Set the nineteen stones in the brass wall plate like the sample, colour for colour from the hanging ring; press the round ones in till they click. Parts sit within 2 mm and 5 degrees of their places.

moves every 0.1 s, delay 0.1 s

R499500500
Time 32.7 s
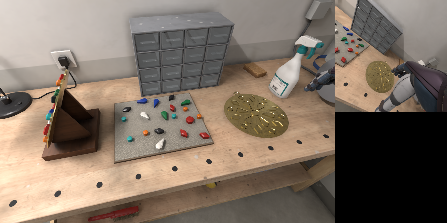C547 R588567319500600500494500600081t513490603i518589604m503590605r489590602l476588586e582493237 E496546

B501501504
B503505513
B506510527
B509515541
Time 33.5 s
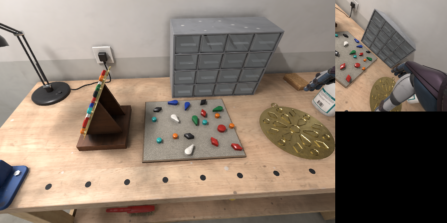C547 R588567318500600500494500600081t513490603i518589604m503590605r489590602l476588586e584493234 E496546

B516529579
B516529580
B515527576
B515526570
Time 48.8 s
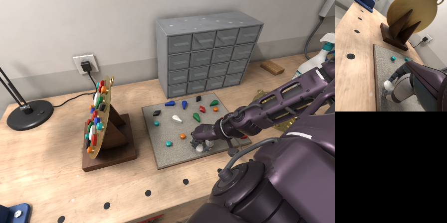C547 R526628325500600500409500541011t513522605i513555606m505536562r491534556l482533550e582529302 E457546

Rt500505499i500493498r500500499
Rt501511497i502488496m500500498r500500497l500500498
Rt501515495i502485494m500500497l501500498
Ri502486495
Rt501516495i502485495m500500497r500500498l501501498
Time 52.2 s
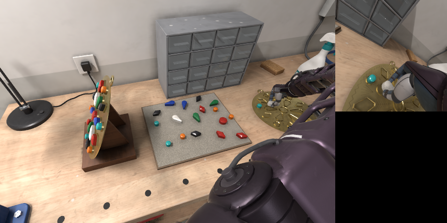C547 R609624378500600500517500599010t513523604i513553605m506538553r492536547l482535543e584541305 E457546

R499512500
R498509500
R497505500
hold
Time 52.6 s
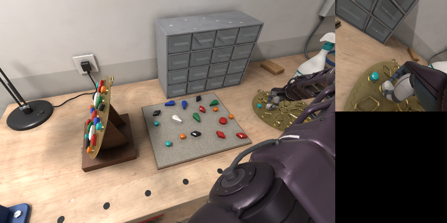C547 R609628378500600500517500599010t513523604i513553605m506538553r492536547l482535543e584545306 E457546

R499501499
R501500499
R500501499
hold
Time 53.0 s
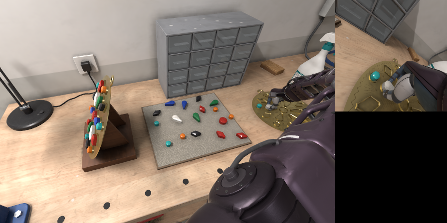C547 R610629378501600500517500599010t512523604i513553605m506538553r492536547l482535543e584545306 E457546

R498501500
hold
hold
R498500499t501512497i502489497
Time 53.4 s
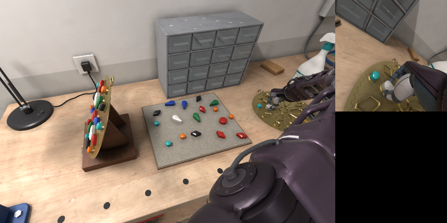C547 R610629378501600500517499599010t512523604i513553605m506538553r492536547l482535543e584546306 E457546

R498498499t500504499i500496499
Rt500499500i500501500
R498497500t500497500i500503500
R499491500t500495500i500505500
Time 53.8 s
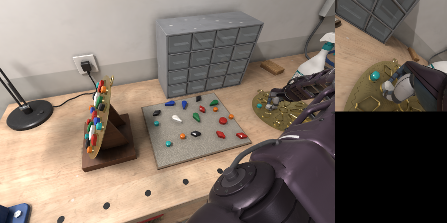C547 R609629378501600500517500599012t512521604i513555605m506538553r492536547l482535543e584545306 E457546

R497484499501499500500t500494500i500507500m500499504r500500501l500500502
R490480498502494500500t500496500m500499506r500498506l500499503
R480479496503488500500m500498506l500498505
R465483494506484501500i500501500m500500505r500499503l500499503
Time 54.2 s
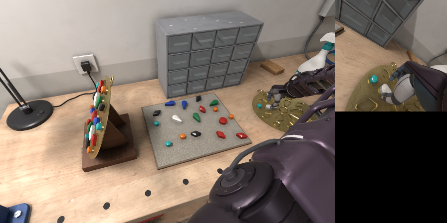C547 R607623377501600502512498599020t512516604i513562605m506536557r492534551l482534545e584541304 E457546

R451488492509483502500m500500504r500500502l500500503
R442492491510485502500t501500500r500500502l501500501
R439493490510487501500l501500501
R437494489510490501500r500500502l500500501
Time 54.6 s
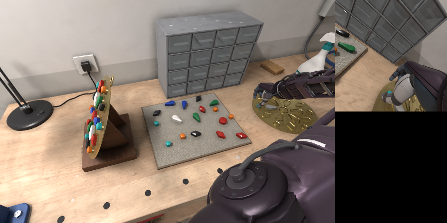C547 R588618375498599513491486599021t512516604i513562605m506536562r492534554l482533548e588536296 E457546

R434495489510491502500l500500501e504501493
R433495488509492502500l500500501e499498501
R433496488507492501500e495498509
R433497487505494500500
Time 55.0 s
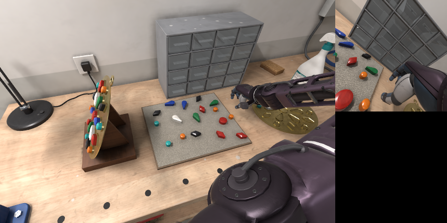C547 R563616371494596526480473594021t513516604i513562605m506536562r492534555l482533549e590535292 E457546

R432498487503494500500l500500501
R432500486501495499500
R433501486498495498500
R436502486495496498500
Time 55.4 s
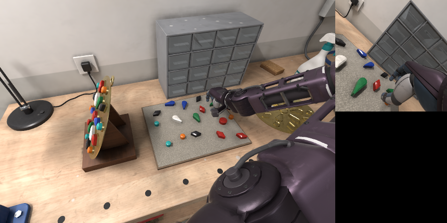C547 R536616366493596529472470591021t513516604i513562605m506536562r492534555l482533550e586535300 E457546

R439502487494496498500
R441503487492495497500
R444505488491494497500
R445506488489494496500
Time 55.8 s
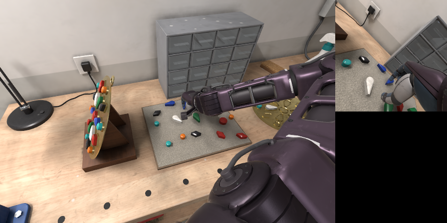C547 R513617360496598519466480592021t513516604i513562605m506536562r492534555l482533550e580544310 E457546

R446508488488493496500
R451508488489491497500
R457509490491491498500
R470507493495492498500
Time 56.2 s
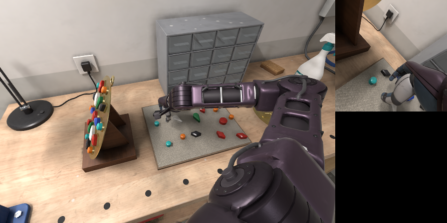C547 R493620355499600504456496590021t513516604i513562605m506536562r492534555l482533550e572566319 E457546

R481506495498494499500
R492503498
R497501499
R499500499500500500500
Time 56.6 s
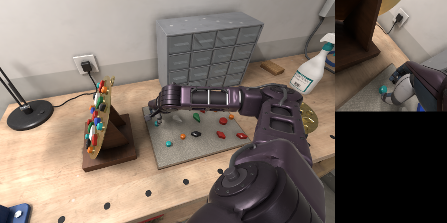C547 R486623354500600500450500587021t513516604i513562605m506536562r492534555l482533550e565574321 E457546

hold
hold
R501505500t500505500i500495500
R503510500
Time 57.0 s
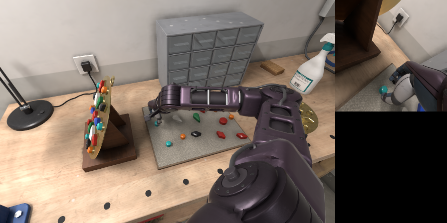C547 R486623354500600500450500587020t513516604i513562605m506536562r492534555l482533550e565574321 E457546

R502513500i500495500
R500511499t500504500i500495500
R499507499t500503500i500495500
Rt499503500i500495500
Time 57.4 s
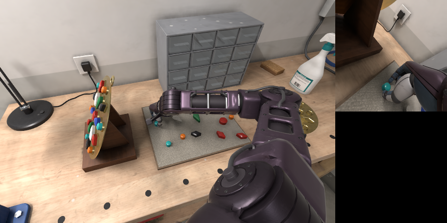C547 R487628354500600500450500587012t513522604i513556605m506536562r492534555l482533550e565575321 E457546

Rt500504500i501495500
Rt500504500i501495500
Rt500501500i500498500
Rt501506498i501493497m499500499r500500499l501500499
Rt501511496i502488495m500500498r500500497l501500498
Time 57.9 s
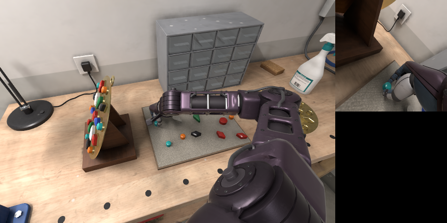C547 R487628354500600500450500587008t513524605i513552606m506536562r492534555l482533550e565576321 E457546

Rt501515495i502485494m500500497
Ri502487496l501500498
Rm500500497r500500498l500500498
Ri502487495r500500498
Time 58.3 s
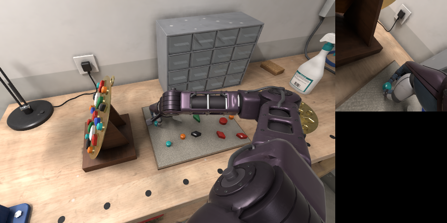C547 R487628354500600500450500587006t513524604i513551605m506536559r492534553l483533548e565576321 E457546

R500499498m500500497r500500498l500500498
hold
Rt502514496m500500497r500500498l500500498
hold
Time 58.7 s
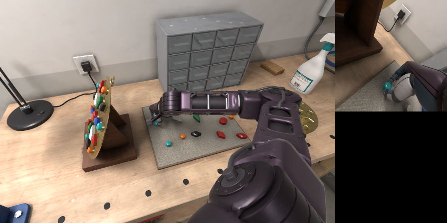C547 R487628354500600500450500587006t512525604i513551605m506536556r492534551l482533546e565575321 E457546

hold
R499491499m500501498r500501498l500501498
R502482500
R516476504499497499500
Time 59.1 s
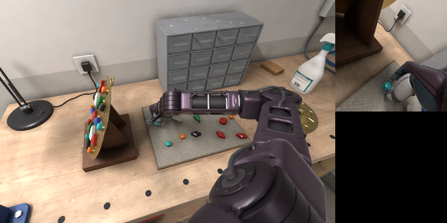C547 R487627354500600500450500587006t513525604i513551605m506537554r492534549l482533544e565575321 E457546

R533477509497494499500
R550479512495494498500r499501499l500501499
R559482513494498498500
R563485512495501497500
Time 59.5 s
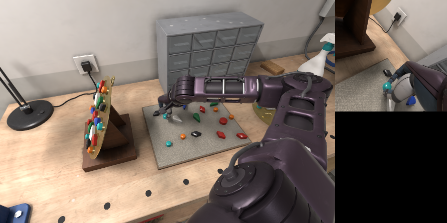C547 R499618357502600497445504583007t513525604i513551605m506537553r492535548l482534543e574560317 E457546

R564487511495504497500
R565490509496506497500e512455474
R565492507496507497500
R566495505497508497500
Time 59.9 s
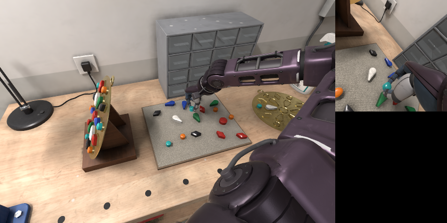C547 R524613361505599490449511585007t513525604i513551605m506537553r491535547l481535542e581538307 E457546

R567496503498509497500
R567499501499510498500
R567500499500510498500
R567502497501510498500
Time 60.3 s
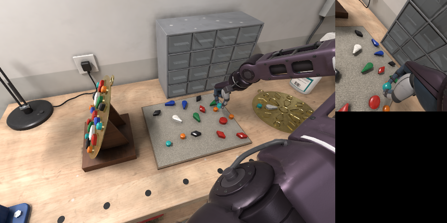C547 R551611363506599486460515590007t513525604i513551605m506537553r491535547l481535542e584528298 E457546

R568504494502510498500
R567505492503510499500
R567506491503510500500
R566507490504509500500
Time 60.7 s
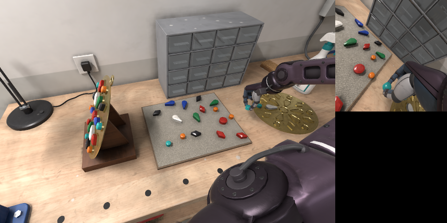C547 R578613361506599488473513595007t513525604i513551605m506537553r491535547l481535542e590530289 E457546

R565509489504508500500
R565510487505508501500
R562510486505507501500
R561511486504506501500
